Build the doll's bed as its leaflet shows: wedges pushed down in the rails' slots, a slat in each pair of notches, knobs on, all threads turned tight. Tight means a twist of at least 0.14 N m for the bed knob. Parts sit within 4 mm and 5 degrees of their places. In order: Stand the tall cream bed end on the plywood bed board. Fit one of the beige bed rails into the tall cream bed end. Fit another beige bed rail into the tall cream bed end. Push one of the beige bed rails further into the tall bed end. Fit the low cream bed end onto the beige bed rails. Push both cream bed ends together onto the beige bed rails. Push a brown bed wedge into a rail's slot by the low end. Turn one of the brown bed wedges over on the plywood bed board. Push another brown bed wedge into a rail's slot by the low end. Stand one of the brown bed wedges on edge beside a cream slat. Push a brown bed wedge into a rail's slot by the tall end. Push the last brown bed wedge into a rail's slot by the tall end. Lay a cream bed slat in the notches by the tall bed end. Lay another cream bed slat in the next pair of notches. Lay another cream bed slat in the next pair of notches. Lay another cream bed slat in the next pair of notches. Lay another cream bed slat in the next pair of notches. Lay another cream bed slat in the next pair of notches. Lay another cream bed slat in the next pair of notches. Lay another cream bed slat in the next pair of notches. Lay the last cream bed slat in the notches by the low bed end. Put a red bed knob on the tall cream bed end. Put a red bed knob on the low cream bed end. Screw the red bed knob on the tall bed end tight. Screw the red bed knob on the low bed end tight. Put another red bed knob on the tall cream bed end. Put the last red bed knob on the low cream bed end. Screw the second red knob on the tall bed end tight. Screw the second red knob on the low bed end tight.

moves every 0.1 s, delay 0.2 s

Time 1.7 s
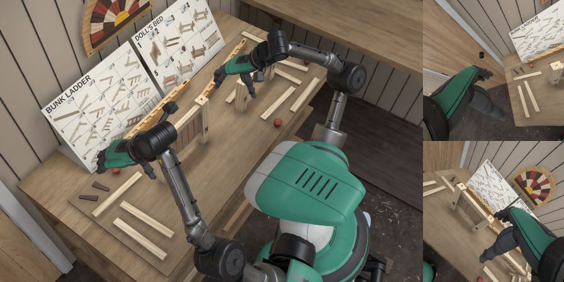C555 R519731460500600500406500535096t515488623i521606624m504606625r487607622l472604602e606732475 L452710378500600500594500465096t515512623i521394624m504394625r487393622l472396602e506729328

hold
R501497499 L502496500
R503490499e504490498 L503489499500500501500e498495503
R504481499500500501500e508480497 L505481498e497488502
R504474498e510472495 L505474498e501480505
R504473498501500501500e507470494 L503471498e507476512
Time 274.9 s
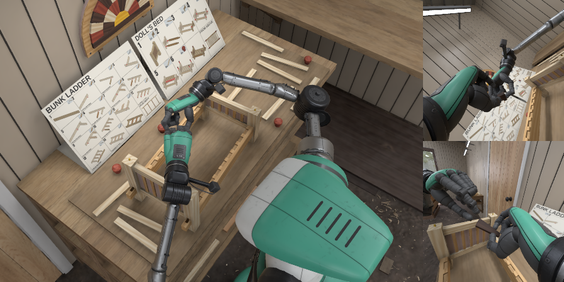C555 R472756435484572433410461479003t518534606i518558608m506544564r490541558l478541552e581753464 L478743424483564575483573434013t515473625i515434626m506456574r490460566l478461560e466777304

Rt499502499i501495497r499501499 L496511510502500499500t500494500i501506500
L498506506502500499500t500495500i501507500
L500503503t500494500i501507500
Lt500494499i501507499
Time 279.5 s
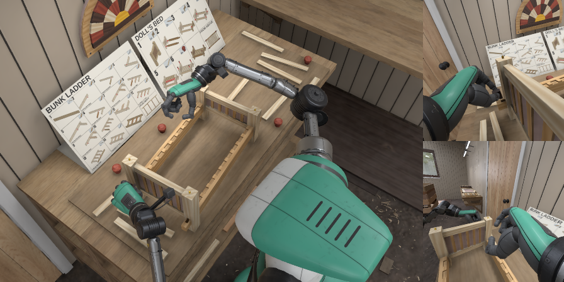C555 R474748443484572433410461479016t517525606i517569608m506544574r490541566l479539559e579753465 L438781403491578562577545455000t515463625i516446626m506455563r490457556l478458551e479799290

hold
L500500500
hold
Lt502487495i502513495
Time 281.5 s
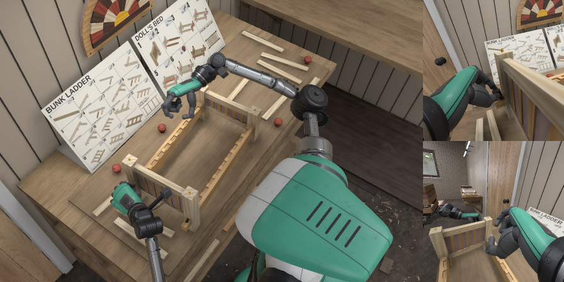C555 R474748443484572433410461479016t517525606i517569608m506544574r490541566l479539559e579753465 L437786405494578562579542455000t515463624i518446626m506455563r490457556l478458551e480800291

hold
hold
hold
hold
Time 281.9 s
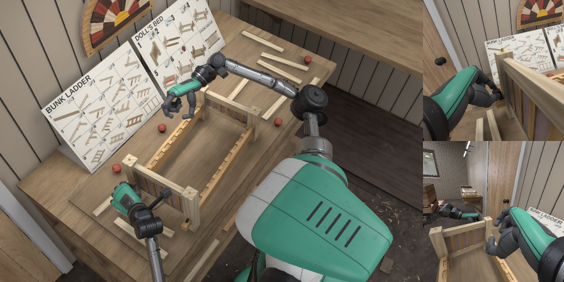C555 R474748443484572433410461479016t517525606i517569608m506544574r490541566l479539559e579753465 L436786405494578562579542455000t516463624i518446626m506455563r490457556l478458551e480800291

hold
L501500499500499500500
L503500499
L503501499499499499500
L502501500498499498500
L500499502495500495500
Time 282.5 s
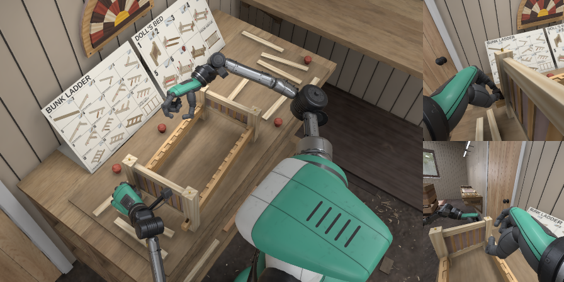C555 R474748443484572433410461479016t517525606i517569608m506544574r490541566l479539559e579753465 L437786405493578562579542456000t516463624i518446626m506455563r490457556l478458551e480801291

L497497504492500491500
L494497505491499488500
L493497506490499487500e484476517
L492498506489500487500e480469515
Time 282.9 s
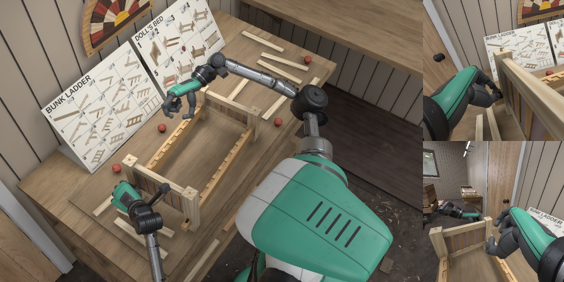C555 R474748443484572433410461479016t517525606i517569608m506544574r490541566l479539559e579753465 L437786405499582557582533454000t516464624i518446626m506455563r490457556l478458551e478798295

L491499507490500487500e481467514
L492500506491500489500e486471513
L493500505492500491500e491477514
L497500503495500495500
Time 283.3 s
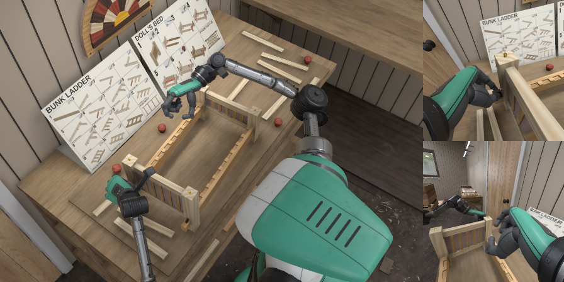C555 R474748443484572433410461479016t517525606i517569608m506544574r490541566l479539559e579753465 L434786408515588544587509451000t516464624i518446626m506455563r490457556l478458551e470786302

L499500501t504485495i501514495
hold
hold
hold
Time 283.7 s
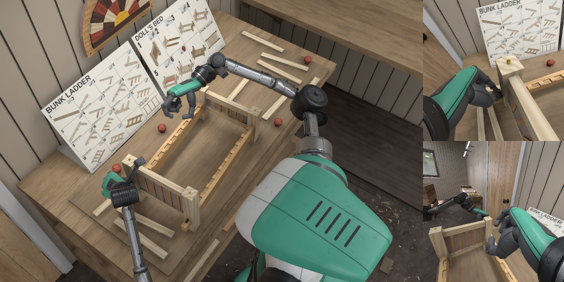C555 R474748443484572433410461479016t517525606i517569608m506544574r490541566l479539559e579753465 L433786409523590537587498451000t516464624i517446626m506455563r490457556l478458551e468780306

L501500500t503483494i503515494
L501502501499500500500t503482493i503516493
L500504501498500501500
L500505502498500502500
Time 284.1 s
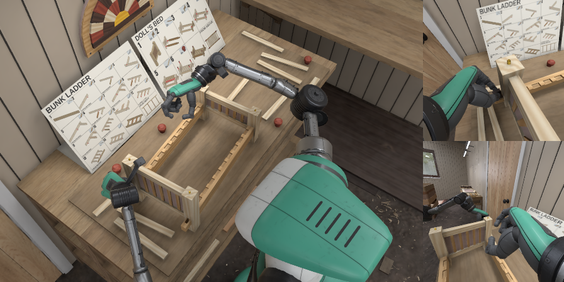C555 R474748443484572433410461479016t517525606i517569608m506544574r490541566l479539559e579753465 L433786409523590537587499451000t516464624i516446626m506455563r490457556l478458551e468780305

L500505502498500501500
L500504502498500501500
L501504501498500501500
L501505501498500501500
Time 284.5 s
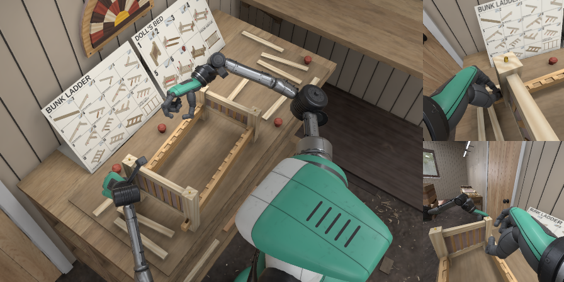C555 R474748443484572433410461479016t517525606i517569608m506544574r490541566l479539559e579753465 L433788410521591535587498451000t516463624i516446626m506455563r490457556l478458551e468780306

L501506501498500501500
L501505501
L500505500
L500506500
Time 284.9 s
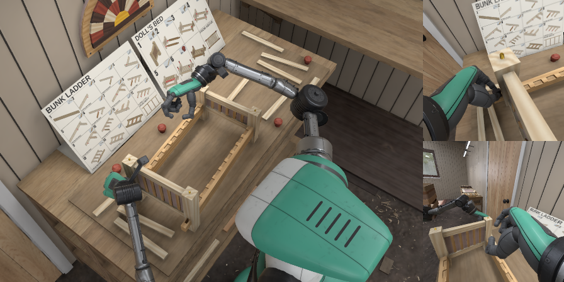C555 R474748443484572433410461479016t517525606i517569608m506544574r490541566l479539559e579753465 L433790410520593532587498451000t516463624i516446626m506455563r490457556l478458551e469780307

L500506500
L500507500
L500499500
L500499500
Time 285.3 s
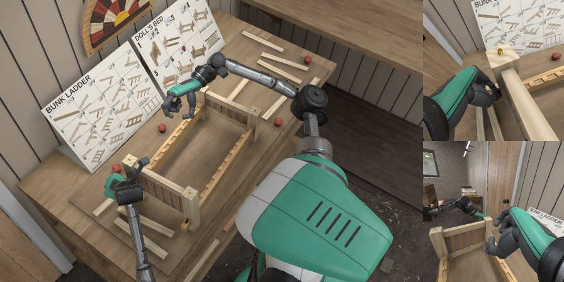C555 R474748443484572433410461479016t517525606i517569608m506544574r490541566l479539559e579753465 L433792410519593532587499451000t516463624i516446626m506455563r490457556l478458551e469781307

Lt501483494i503517493
hold
hold
hold
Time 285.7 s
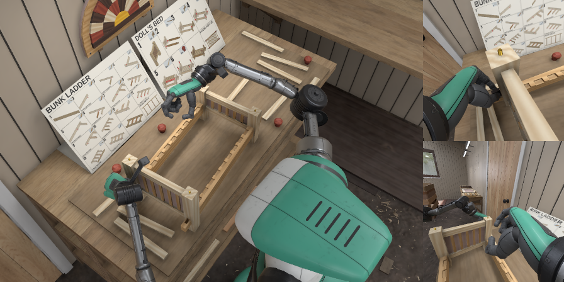C555 R474748443484572433410461479016t517525606i517569608m506544574r490541566l479539559e579753465 L433792410520593532587498451000t517463624i516446626m506455563r490457556l478458551e469781307

L500502500
L500504500
L501504500
L501503500499500500500
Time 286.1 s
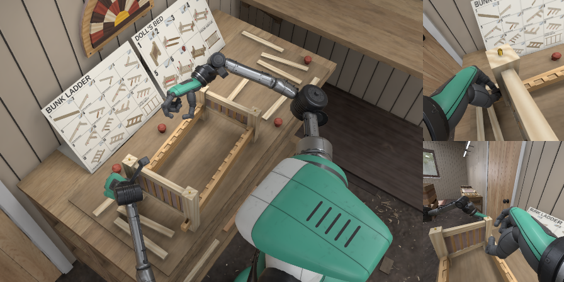C555 R474748443484572433410461479016t517525606i517569608m506544574r490541566l479539559e579753465 L433792410520593532587498451000t517463624i517446626m506455563r490457556l478458551e469781307

L500503500
hold
hold
hold
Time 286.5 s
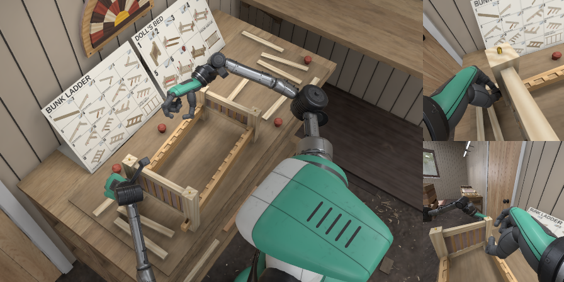C555 R474748443484572433410461479016t517525606i517569608m506544574r490541566l479539559e579753465 L433792410519593532587499451000t517463624i517446626m506455563r490457556l478458551e469781307

L501500500
L501497500
L501497501498500501500
L501497501497500502500t500483494
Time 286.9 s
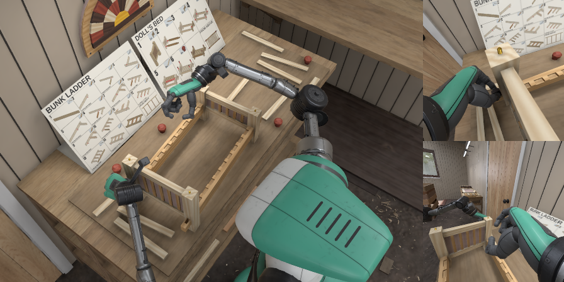C555 R474748443484572433410461479016t517525606i517569608m506544574r490541566l479539559e579753465 L433792410519593531587498451000t517463624i517446626m506455563r490457556l478458551e469781307

hold
hold
hold
L500500500
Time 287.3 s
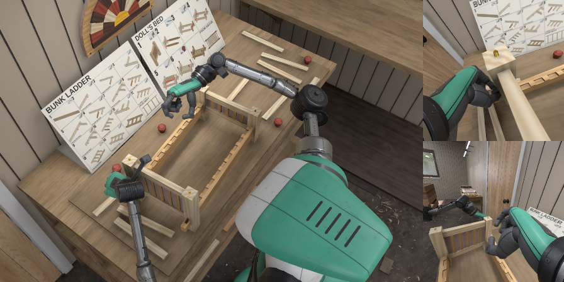C555 R474748443484572433410461479016t517525606i517569608m506544574r490541566l479539559e579753465 L433792410518594529587498451000t516463624i517446626m506455563r490457556l478458551e469779309

L500502500
L500505500
L500506500
L500500500
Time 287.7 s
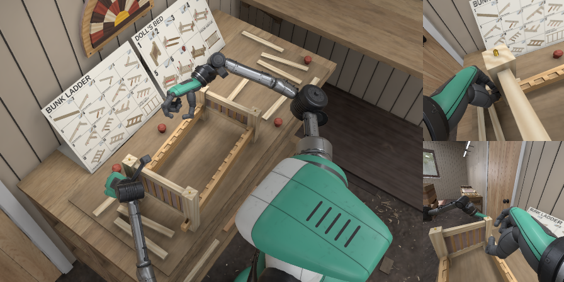C555 R474748443484572433410461479016t517525606i517569608m506544574r490541566l479539559e579753465 L433792411518594529587498451000t516463624i517446626m506455563r490457556l478458551e469780309

L500499500
hold
hold
hold
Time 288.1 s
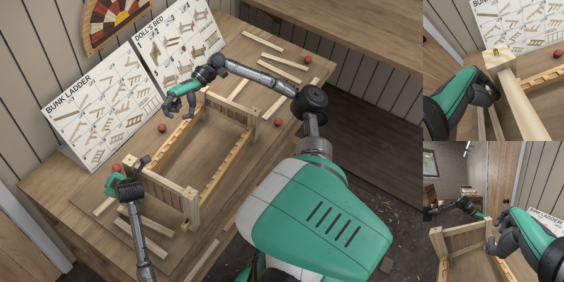C555 R474748443484572433410461479016t517525606i517569608m506544574r490541566l479539559e579753465 L433792410518594529587498451000t516463624i517446626m506455563r490457556l478458551e469780309

hold
L500503500
L500505500
hold
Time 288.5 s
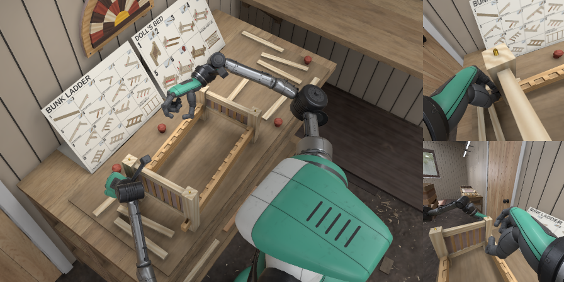C555 R474748443484572433410461479016t517525606i517569608m506544574r490541566l479539559e579753465 L433792411518594529587498451000t516463624i517446626m506455563r490457556l478458551e469780309

hold
hold
hold
hold
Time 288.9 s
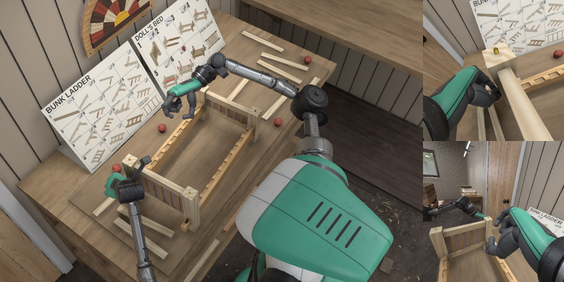C555 R474748443484572433410461479016t517525606i517569608m506544574r490541566l479539559e579753465 L433792410518594529587499451000t516463624i517446626m506455563r490457556l478458551e469780308

L501502500501500498500
L500499500502501498500
L501499501498501501500
L502499502493500504500
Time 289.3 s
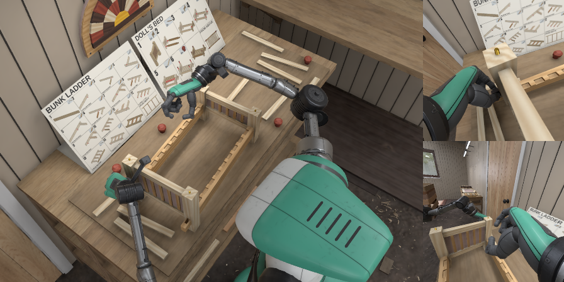C555 R474748443484572433410461479016t517525606i517569608m506544574r490541566l479539559e579753465 L433792410519593530587498451000t516463624i517446626m506455563r490457556l478458551e469780308

L502498502494500503500
L501499501497500501500
hold
hold
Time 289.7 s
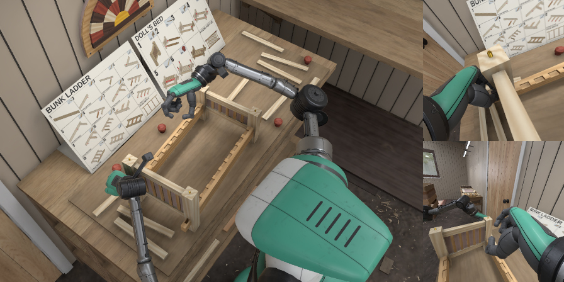C555 R474748443484572433410461479016t517525606i517569608m506544574r490541566l479539559e579753465 L433792411516596524587498451000t516463624i517446626m506455563r490457556l478458551e469778310

hold
L500501500501500500500
L500504500502499500500
L499506499502499499500
L499506499503500498500
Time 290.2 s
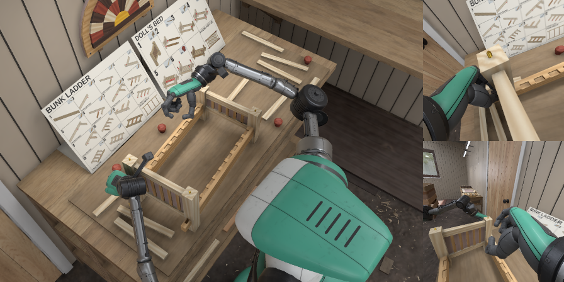C555 R474748443484572433410461479016t517525606i517569608m506544574r490541566l479539559e579753465 L433792411516596524587498451000t516463624i517446626m506455563r490457556l478458551e469778310

L499506499504500498500
L499506499504500498500
L500506499
L500506499t499483494
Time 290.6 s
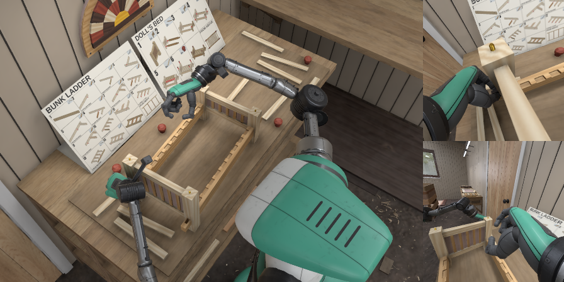C555 R474748443484572433410461479016t517525606i517569608m506544574r490541566l479539559e579753465 L433795411518594528587498451000t516464624i517446626m506455563r490457556l478458551e469781309

L500506499
L500507499
L500500499
hold
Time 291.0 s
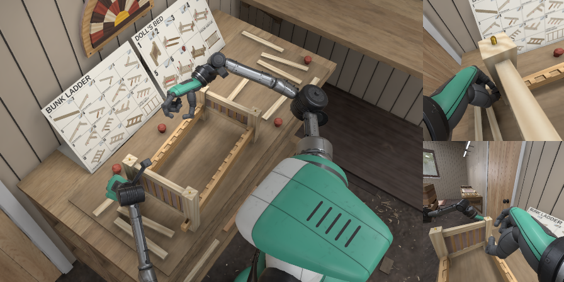C555 R474748443484572433410461479016t517525606i517569608m506544574r490541566l479539559e579753465 L433796411518593530587499451000t516463624i517446626m506455563r490457556l478458551e470782308

L499500500
hold
hold
hold
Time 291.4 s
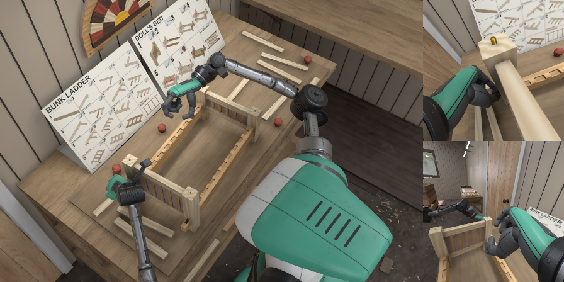C555 R474748443484572433410461479016t517525606i517569608m506544574r490541566l479539559e579753465 L433796411519594530587498451000t516464624i517446626m506455563r490457556l478458551e470782308

L500503499
L500505499
hold
L499505499500500499500
hold
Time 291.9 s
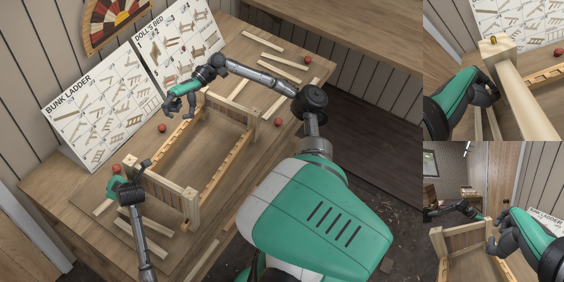C555 R474748443484572433410461479016t517525606i517569608m506544574r490541566l479539559e579753465 L433796411518594530587499451000t516463624i517446626m506455563r490457556l478458551e470782308

hold
hold
R491506505504504496500t500502499i500498499 L500504499t499491497i501509497
R481512510509509491500t500504499i501496499m500500498r500500498l500500498 L500503499t500501500i500501500
R473516514512514487500t500501500i500499500m499500500r500499500l500499500 Li500499500
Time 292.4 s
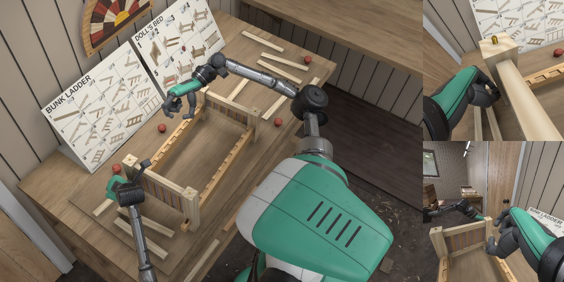C555 R474748443484572433410461479016t517525606i517569608m506544574r490541566l479539559e579753465 L433796411519593531587499451000t516463624i517446626m506455563r490457556l478458551e470783308

R469518516514516485500t500503499i500497499m500500498r500500499l500500499 L500502500t500502500i500498500
R467520517516517484500t500499501i500501501m500500501r500500501l500500501 L500501500t500502500i500497500
R467521517517518484500 L500500500t500502500i500497500
R467521518517518484500 Lt499508500i498489500m500501504r500501504l500501503
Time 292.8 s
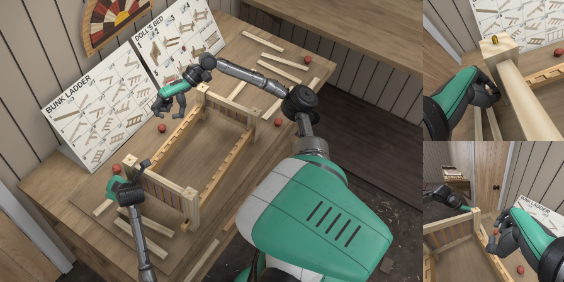C555 R464755449487584448403479491012t517528606i517566607m506543573r490540565l478539559e570753465 L433796411519593531587498451001t516466625i517445626m506455563r490457556l478458551e470783308

R466522518516518484500 L500496499t499510499i498487499
R466522518516518484500e455488488 L498486496t499507500i498490500m500501508r500502507l501502506
R466522518517518484500e452487483 L495475492t499501500i499497500m500500505l500501503
R467521517516517484500e453485478 L494472491t500498500i500501500m500499504r500500503
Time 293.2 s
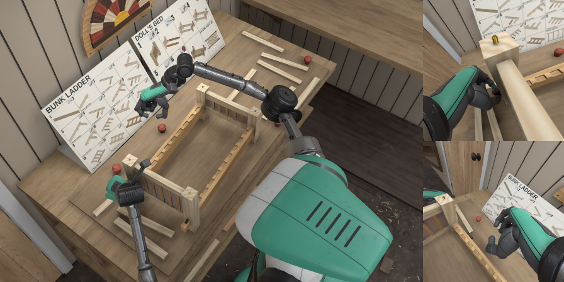C555 R450764457498596471401503515013t517527607i518567608m506543574r490540566l478539559e552751463 L433796411519593530587498451011t516472624i516436625m506456566r490458559l478459553e470782308

R469520515515515486500e452486474 L496477493m500500502r500500502l500500502
R473518514514513488500e456491471 L498487496m500500502r500500502
R477516512512512489500 Lm500500502
R482513510509510491500 L500499500m500500502r500500502l500500502
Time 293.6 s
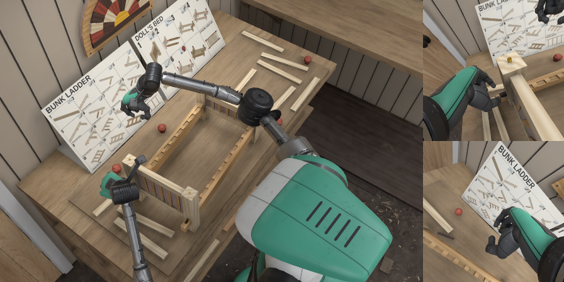C555 R436773465516598491410518541013t517527607i518567608m506544574r490540566l478539559e532745453 L431786407519593530587498451014t515473624i515433625m506456571r490459563l478460556e468778307

R486510508507507493500 Lm500500502r500501501
R492505505505504496500
Ll501501501
hold
